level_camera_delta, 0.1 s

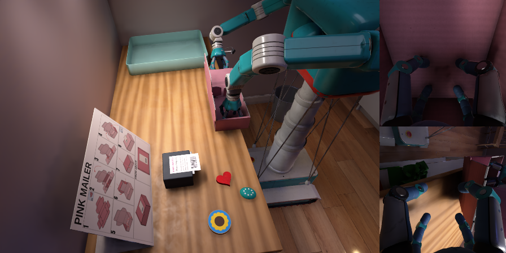R 130 740 1066, 6 68 -73, -66 -52 -54, 70, tips 0 -41 123, 42 0 123, 0 42 123, -41 0 123. L 154 780 743, 0 100 -1, 64 1 77, 60, tips 0 37 123, 37 0 123, 0 -37 123, -37 0 123. Base. Camera 795, -4 75 66, 100 6 0

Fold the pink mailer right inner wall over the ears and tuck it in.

R502496466491500499501t500500500i500500500m500500500r500500500 L501512498500500500501t500500501i511500501m500499500r501500501
